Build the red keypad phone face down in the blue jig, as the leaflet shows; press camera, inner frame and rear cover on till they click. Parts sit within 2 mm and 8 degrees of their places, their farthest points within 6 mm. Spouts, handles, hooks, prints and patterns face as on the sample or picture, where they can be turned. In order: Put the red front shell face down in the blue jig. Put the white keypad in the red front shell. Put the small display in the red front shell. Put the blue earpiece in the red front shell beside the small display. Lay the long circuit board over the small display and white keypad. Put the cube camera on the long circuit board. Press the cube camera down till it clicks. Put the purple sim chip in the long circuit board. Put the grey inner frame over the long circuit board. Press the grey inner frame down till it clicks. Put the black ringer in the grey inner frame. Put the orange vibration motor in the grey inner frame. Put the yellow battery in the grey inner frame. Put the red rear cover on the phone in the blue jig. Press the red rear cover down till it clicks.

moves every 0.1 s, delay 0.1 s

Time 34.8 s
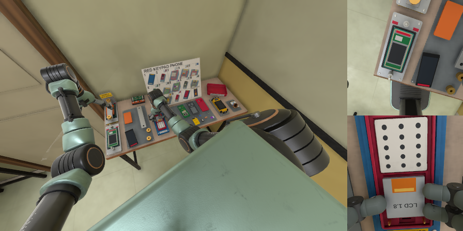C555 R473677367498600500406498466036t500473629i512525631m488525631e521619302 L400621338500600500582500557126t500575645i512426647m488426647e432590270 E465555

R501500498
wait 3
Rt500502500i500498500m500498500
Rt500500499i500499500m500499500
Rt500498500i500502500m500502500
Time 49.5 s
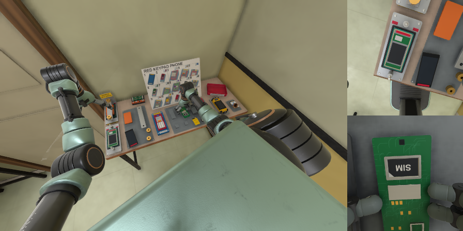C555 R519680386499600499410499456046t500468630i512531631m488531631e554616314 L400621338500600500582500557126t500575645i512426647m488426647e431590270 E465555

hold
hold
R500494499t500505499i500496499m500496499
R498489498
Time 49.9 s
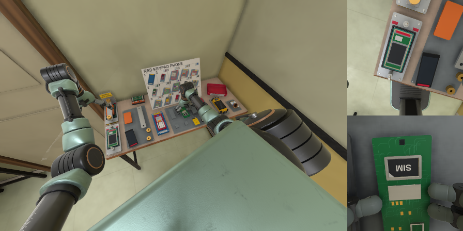C555 R519680386499600499410499456046t500468630i512531631m488531631e554616314 L400621338500600500582500557126t500575645i512426647m488426647e431590270 E465555

R488485492501501500500
R476485484501502500500
R464487477500502500500
R456490472500503500500
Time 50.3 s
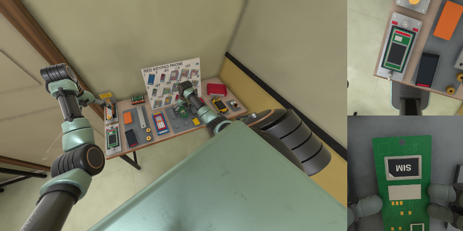C555 R514676383499600500410499457045t500468630i512531631m488531631e552617312 L400621338500600500582500557126t500575645i512426647m488426647e431590269 E465555

R453493471500504500500
R452495470500504500500
R452496471500503500500
R453498471499503500500
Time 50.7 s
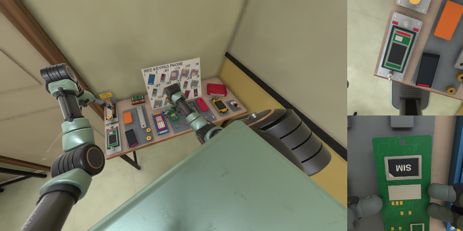C555 R496673372499600500408499462045t500468630i512531631m488531631e539621305 L400621338500600500582500557126t500575645i512426647m488426647e431590270 E465555

R460499475500503500500
R469500480500502500500
R479502486
R490503493
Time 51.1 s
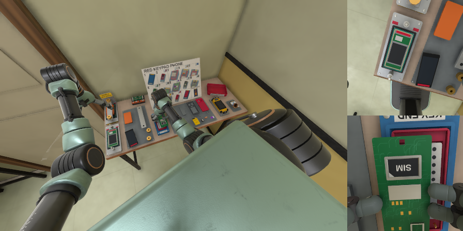C555 R478673362499600500406499465045t500468630i512531631m488531631e525622297 L400621338500600500582500557126t500575645i512426647m488426647e432590270 E465555

R497502497
hold
hold
hold
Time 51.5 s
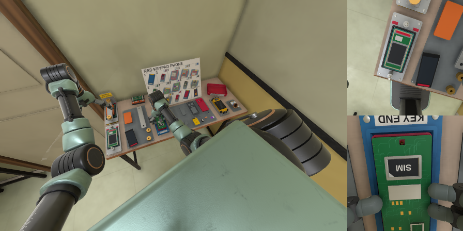C555 R475674360499600500406499465045t500468630i512531631m488531631e523622295 L400621338500600500582500557126t500575645i512426647m488426647e431590270 E465555

R501502499
R501505499
R501506499
R500504500
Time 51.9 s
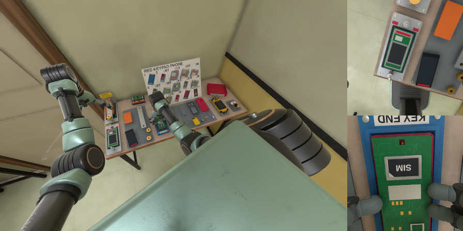C555 R476676360499600499406499465045t500468630i512531631m488531631e523622296 L400621338500600500582500557126t500575645i512426647m488426647e432590270 E465555

R500502499
R500501499
hold
hold
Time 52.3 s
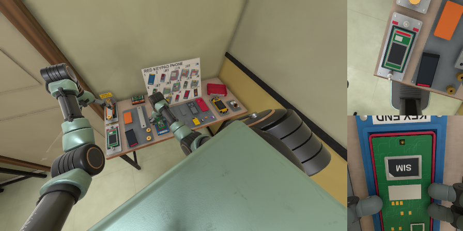C555 R476677360499600500406499465045t500468630i512531631m488531631e523622296 L400621338500600500582500557126t500575645i512426647m488426647e432590270 E465555

hold
Rt500502499i500498499m500498499
Rt500500501i500499500m500499500
Rt500498500i500502500m500502500
Rt500497500i500503502m500503502
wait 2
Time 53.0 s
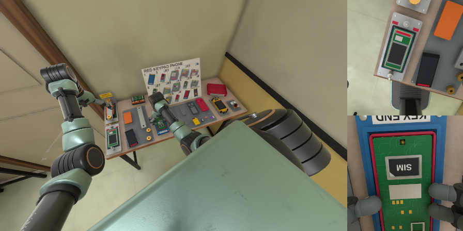C555 R476677360499600500406499465048t500467629i512532631m488532631e523622296 L400621338500600500582500557126t500575645i512426647m488426647e431590270 E465555

R501499499
R500497499i500503502m500503502
R500494498
R500490498
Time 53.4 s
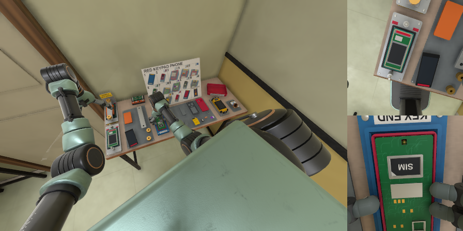C555 R476676360499600499406499465051t500465630i512533633m488533633e523622296 L400621338500600500582500557126t500575645i512426647m488426647e431590270 E465555

R500491499t500500501i500499499m500499499
hold
Rt500501501
R501499499t500501500i500499499
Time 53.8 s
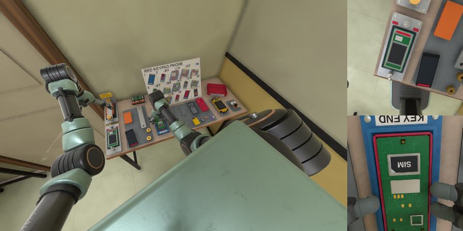C555 R476673360499600500406499465050t500466631i512533632m488533632e523622296 L400621338500600500582500557126t500575645i512426647m488426647e431590270 E465555

Rm500500499
R505497500t500508499i500492499m500492499
R513495501t500512499i500488499m500488499
R526495504500499500500t500510499m500489499
R539497508t500511499i500487499m500488499
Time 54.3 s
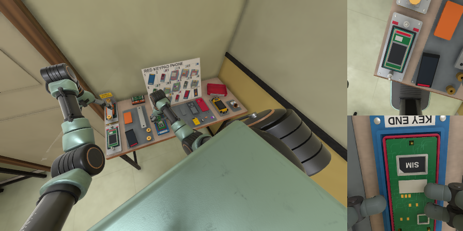C555 R479672361499600499406499465033t500474630i512525631m488525631e525622296 L400621338500600500582500557126t500575645i512426647m488426647e432590270 E465555

R548498510500498500500t500500499i500499499m500499499
R553498511500497500500t500504498i500497498m500497498
R554498511500497500500t500501500i500496500m500495500
R553499511500497499500i500496501m500496501
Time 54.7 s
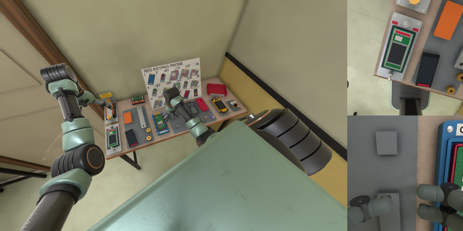C555 R499672365499600500408499462022t500480628i512519630m488519630e541624299 L400621338500600500582500557126t500575645i512426647m488426647e431590270 E465555

R553499511500497499500t500503501i500496501m500496501
R553499510500497500500t500504500i500498500
R553499510501496500500t500503498i500497498m500496498
R554499510501496500500t500507496i500493497m500493497
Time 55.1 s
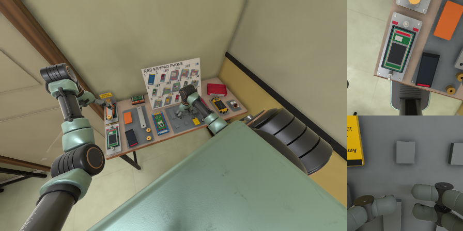C555 R522672370499600500409499458014t500483629i512514631m488514631e563620304 L400621338500600500582500557126t500575645i512426647m488426647e431590270 E465555

R554500511500497500500t500499500i500499500m500499500
R552500511500497500500t500502500i500498500m500499500
R552500511500497499500t500498503i500504502m500504502
R553500510500497499500i500503501m500503501
